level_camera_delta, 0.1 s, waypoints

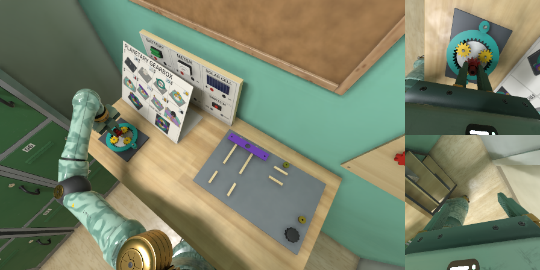R 497 589 -454, 0 100 0, 46 0 -89, 110. L -412 689 373, 0 100 -1, 51 1 86, 21. Camera 776, -4 89 45, 100 4 0

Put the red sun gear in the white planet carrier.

R500500500500500500500 L500518501500500501487
